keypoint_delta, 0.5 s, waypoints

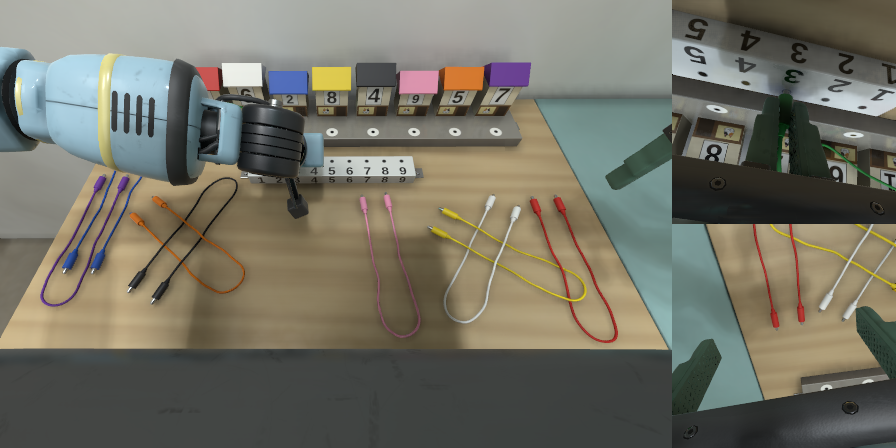R 391 258 215, -1 100 8, -100 -1 -7, 110. L -76 392 371, -1 77 64, -100 -1 -1, 10. Base. Head 0 60. Camera 443, 0 87 50, 100 0 0

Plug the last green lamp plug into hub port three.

R500500501 L500521501510501498491501498 B500500500 E499500
